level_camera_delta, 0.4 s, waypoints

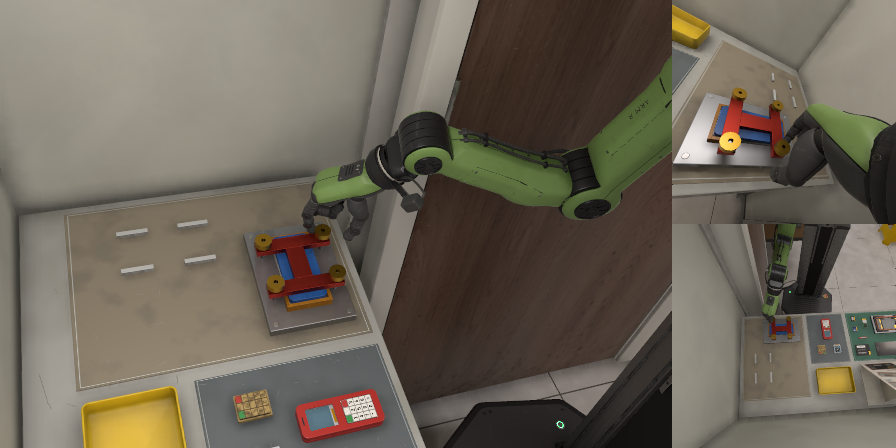R 84 826 722, 0 100 0, -99 0 16, 24, tips 15 22 124, 15 79 126, 6 44 74, -10 40 66. Base. Camera 1706, 8 74 66, 99 -11 0

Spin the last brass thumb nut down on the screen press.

R519500509500503500497t500501500i500493499m500500500r500500500 B500500499
